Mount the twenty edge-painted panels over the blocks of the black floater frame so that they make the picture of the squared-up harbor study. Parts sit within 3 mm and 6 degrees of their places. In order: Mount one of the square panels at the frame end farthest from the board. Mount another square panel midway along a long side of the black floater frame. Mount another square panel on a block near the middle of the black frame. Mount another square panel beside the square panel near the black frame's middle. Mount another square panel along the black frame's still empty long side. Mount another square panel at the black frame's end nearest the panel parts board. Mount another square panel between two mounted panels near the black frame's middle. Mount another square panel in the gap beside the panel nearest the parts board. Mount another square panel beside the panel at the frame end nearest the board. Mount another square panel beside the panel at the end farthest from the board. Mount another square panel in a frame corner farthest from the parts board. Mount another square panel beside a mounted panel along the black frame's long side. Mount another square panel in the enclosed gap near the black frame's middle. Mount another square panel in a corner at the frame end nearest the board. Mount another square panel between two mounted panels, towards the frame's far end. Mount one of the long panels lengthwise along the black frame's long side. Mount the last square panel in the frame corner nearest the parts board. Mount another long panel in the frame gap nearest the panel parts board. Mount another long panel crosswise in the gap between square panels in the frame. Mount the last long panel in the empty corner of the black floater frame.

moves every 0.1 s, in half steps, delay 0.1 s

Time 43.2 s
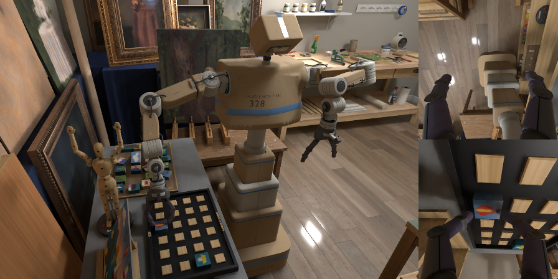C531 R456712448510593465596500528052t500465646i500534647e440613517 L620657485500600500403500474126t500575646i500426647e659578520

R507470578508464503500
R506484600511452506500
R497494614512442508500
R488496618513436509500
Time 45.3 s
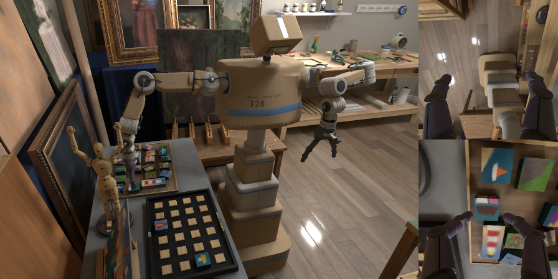C531 R412711506500600500476500597053t500465646i500534647e432597536 L620657485500600500403500474126t500575646i500426647e659578520

R503526497
R502534499i500502500
R500530500
R501522502
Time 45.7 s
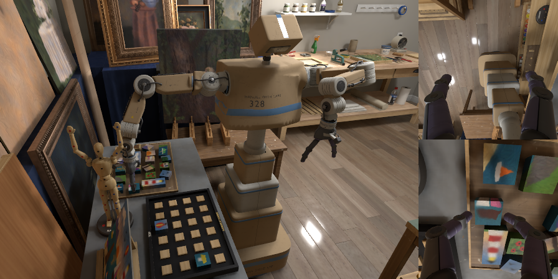C531 R412717505500600500475500597056t500463646i500536647e432602533 L620657485500600500403500474126t500575646i500426647e659578520

R502510504
hold
R501498502
hold
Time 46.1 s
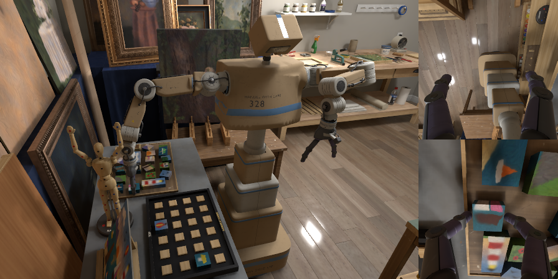C531 R412720505500600500475500597056t500463646i500536647e433603532 L620657485500600500403500474126t500575646i500426647e659578520

hold
Rt500505500i500495500
hold
Rt500505500i500495500
Rt500505500i500495500
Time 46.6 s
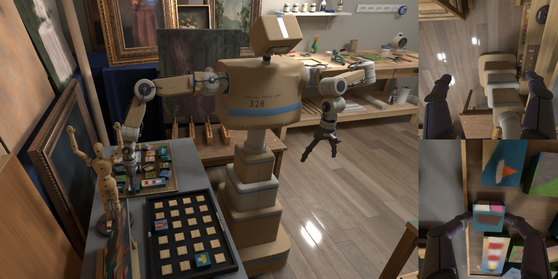C531 R412720505500600500475500597048t500468646i500533647e433603532 L620657485500600500403500474126t500575646i500426647e659578520

Rt500503499i500496499
Rt500505499i500491498
Rt500509498i500485497
Ri500486497
R502494504t500510498i500486497
R502486504
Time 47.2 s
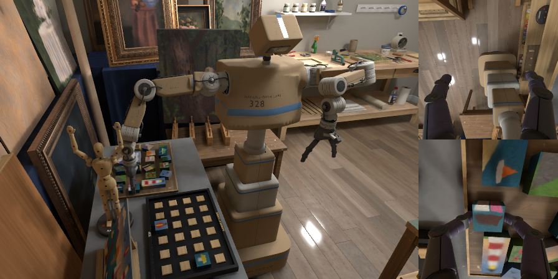C531 R412720505500600500475500597046t500468646i500531647e433603532 L620657485500600500403500474126t500575646i500426647e659578520

R501476502
R503466501
R507458501
R527456497
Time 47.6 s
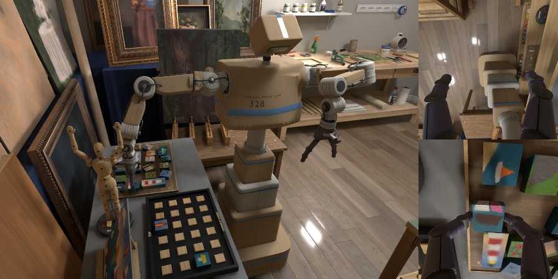C531 R412715505500600500475500597046t500469646i500531647e432599535 L620657485500600500403500474126t500575646i500426647e659578520

R553458491
R583470480
R605482470
R618492460
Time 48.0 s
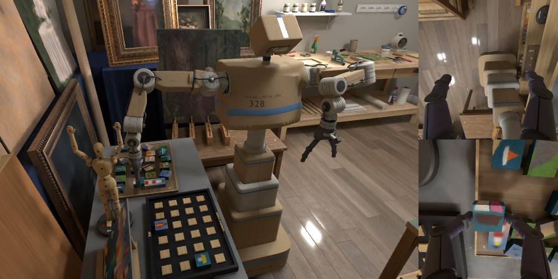C531 R425708502500600500475500597046t500469646i500531647e432595537 L620657485500600500403500474126t500575646i500426647e659578520

R619496453
R618498444
R614498437
R607498432e529556423
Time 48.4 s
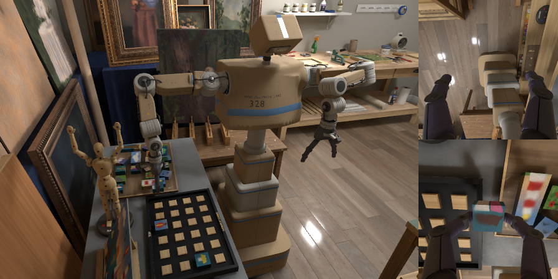C531 R450708491500600500475500597046t500469646i500531647e434604527 L620657485500600500403500474126t500575646i500426647e659578520

R602498425e541554416
R596502417e555552407
R591510415
R584512409
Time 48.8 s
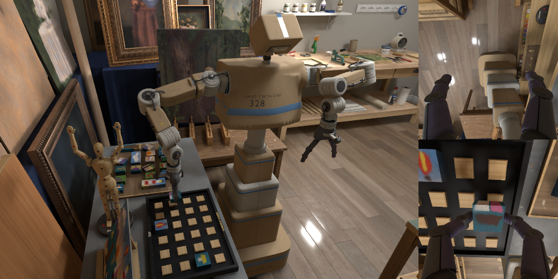C531 R471709474500600500475500597046t500469646i500531647e445615509 L620657485500600500403500474126t500575646i500426647e659578520

R576512411
R558508425
R540504447
R520500471
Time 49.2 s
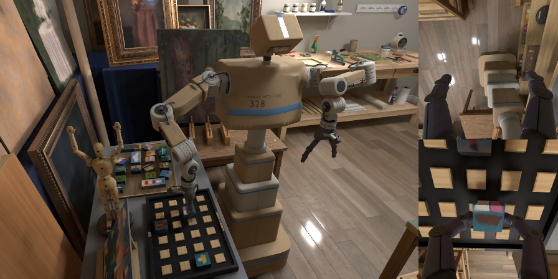C531 R485712456500600501475499597046t500469646i500531647e459620495 L620657485500600500403500474126t500575646i500426647e659577520

R507498492
hold
hold
R499506503498498501500
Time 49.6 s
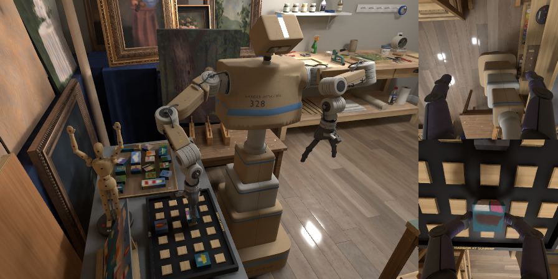C531 R487712454500600500475500597046t500469646i500531647e461621494 L620657485500600500403500474126t500575646i500426647e659577520

R497518503
R500522504
R502520504
R502518504
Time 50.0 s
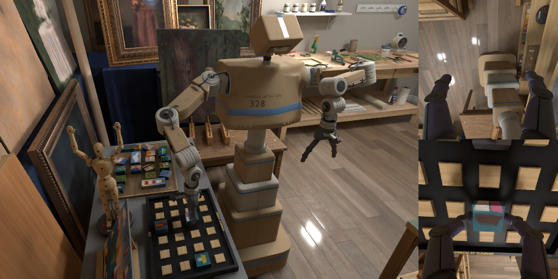C531 R487717454500600500474500597046t500469646i500531647e462623494 L620657485500600500403500474126t500575646i500426647e659577520

R501512502
R501504502
hold
hold
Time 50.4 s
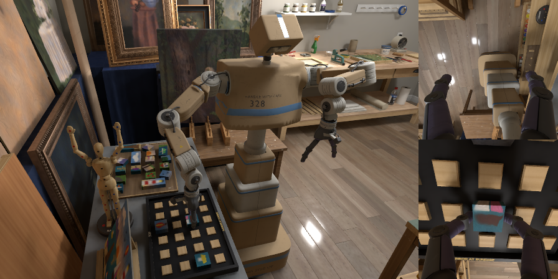C531 R487719454500600500474500597046t500469646i500531647e462624494 L620657485500600500403500474126t500575646i500426647e659577520

Rt500507498i500490498
Rt500503500i500496500
R502488504t500499500i500501500
R502480504t500497500i500503500
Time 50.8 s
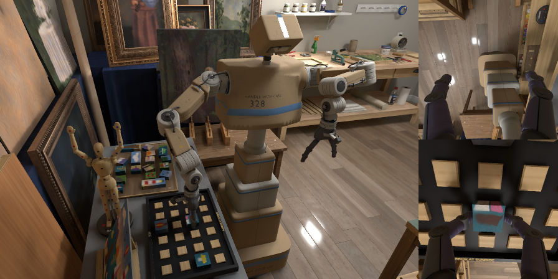C531 R487719454500600500474500597047t500468646i500532647e462624495 L620657485500600500403500474126t500575646i500426647e659577520

R502470504t500495500i500505500
R500464504500498500500
R487460525502490499500
R470460549502482499500
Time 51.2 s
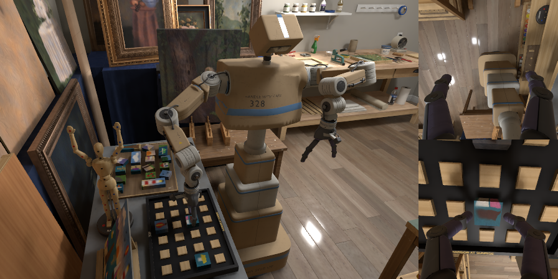C531 R486713454500600499473500596056t500463646i500536647e458620496 L620657485500600500403500474126t500575646i500426647e659577520

R451470575500472500500
R437484592500464500500
R427492601500460500500
R421496606502458499500
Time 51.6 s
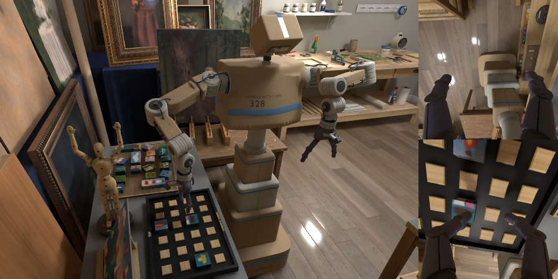C531 R475708470500600499452501588057t500463646i500536647e443614511 L620657485500600500403500474126t500575646i500426647e659577520

R417496603502458499500
R416498600502456499500
R411498595500456500500
R410496591500458500500
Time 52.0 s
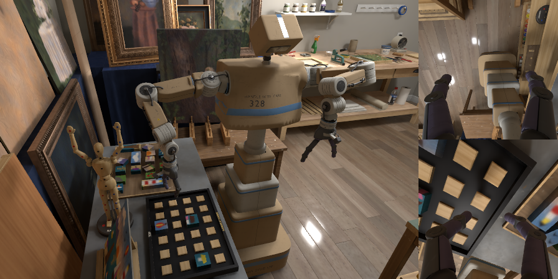C531 R457709492500600500427500569057t500463646i500537647e433602529 L620657485500600500403500474126t500575646i500426647e659578520

R405496591500458500500
R402496589500456500500e492452561
R402496584500456500500e497462547
R400498580500456500500e500468535
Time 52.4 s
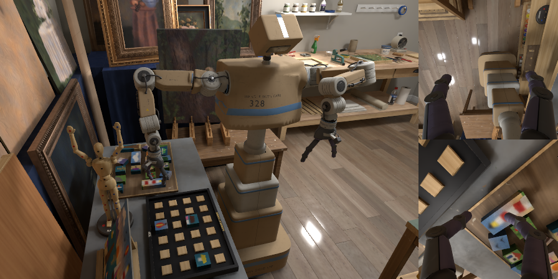C531 R436708510500600500410500543057t500463646i500537647e431591543 L620657485500600500403500474126t500575646i500426647e659577520

R395498578501456502500e502476523
R397496573501458502500e501488513
R405498563500462500500e501496488
R413500555498466501500e503502459
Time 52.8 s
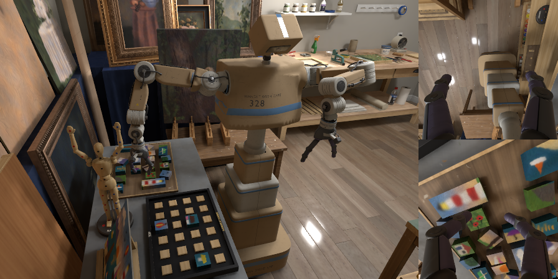C531 R411709527500600500401500510057t500463646i500537647e432588545 L620657485500600500403500474126t500575646i500426647e659578520

R412504553498466501500e505520443
R404508555499464503500e500556452
R409510550499466503500e497580475
R433506537498474501500e500580491
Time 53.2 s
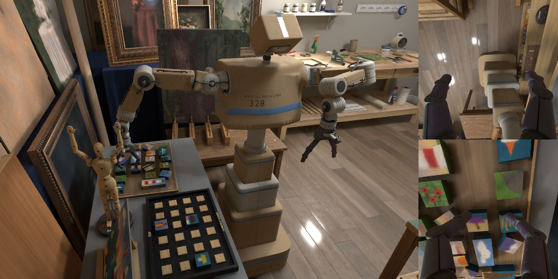C531 R394710537500600500401500488057t500463646i500537647e432597536 L620657485500600500403500474126t500575646i500426647e659578520

R453502521498482501500e503578501
R466498513499488503500e503584512
R487498506498492501500e503560516
R506500508
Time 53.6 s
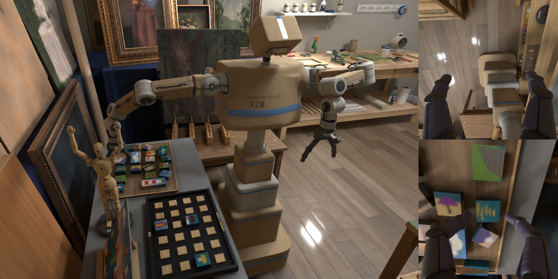C531 R383711542499600501403500475057t500463646i500537647e432612537 L620657485500600500403500474126t500575646i500426647e659577520

hold
hold
hold
hold
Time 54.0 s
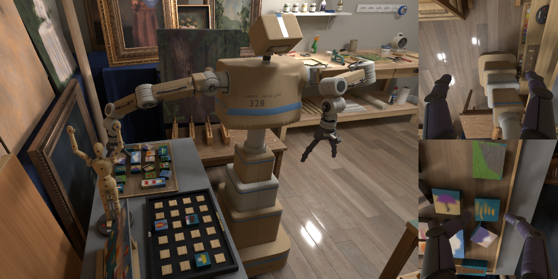C531 R384711542500600500403500475057t500463646i500537647e432612538 L620657485500600500403500474126t500575646i500426647e659578520

hold
R504496500
hold
hold
hold
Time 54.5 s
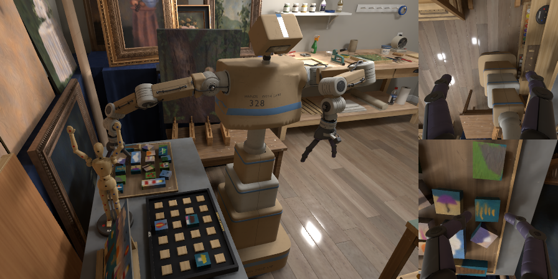C531 R384711542500600500403500475057t500463646i500537647e432612537 L620657485500600500403500474126t500575646i500426647e659578520

R505512502
R506528504499500498500
R504534505
R503530507
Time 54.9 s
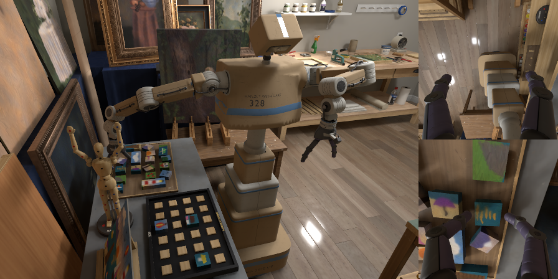C531 R384717542501600500403501474057t500463646i500537647e433619542 L620657485500600500403500474126t500575646i500426647e659578520

R503520503
R503510503
hold
hold
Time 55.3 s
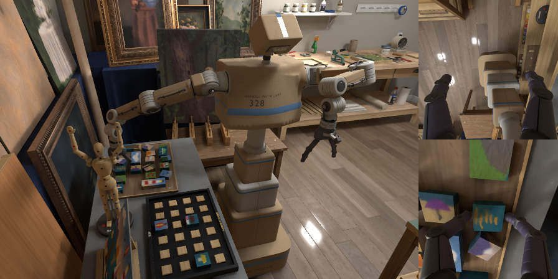C531 R384720542501600500403501475057t500463646i500537647e434623545 L620657485500600500403500474126t500575646i500426647e659578520

hold
Rt500505500i500495500
hold
Rt500505500i500495500
Rt500506500i500494500
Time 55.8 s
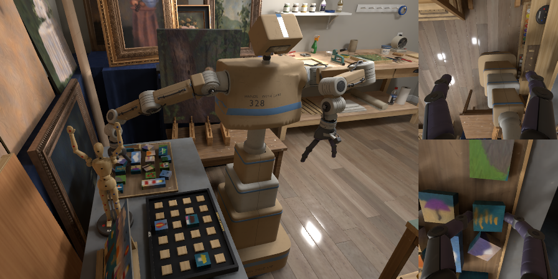C531 R384720542500600500403500475048t500468647i500532647e434623545 L620657485500600500403500474126t500575646i500426647e659578520

Rt500502499i500498499
Rt500504498i500493498
Rt500507498i500487497
Rt500509498i500486497
R503492501
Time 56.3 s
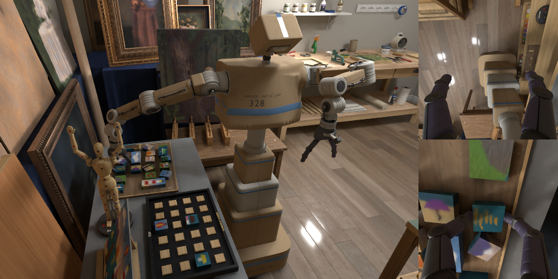C531 R384720542500600500403500475046t500468646i500531646e434623545 L620657485500600500403500474126t500575646i500426647e659578520

R504482500t500510498
R504470500
R503460501
R502460495499504503500e493442461
